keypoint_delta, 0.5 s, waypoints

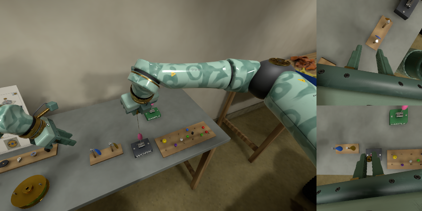R -81 359 378, -25 89 37, 83 1 56, 13. L -345 458 321, 33 89 31, 68 0 -73, 35. Base. Camera 1463, 0 66 75, 100 0 0

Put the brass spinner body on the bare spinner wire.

R499562501505499502497499497 L500500500 B500500500
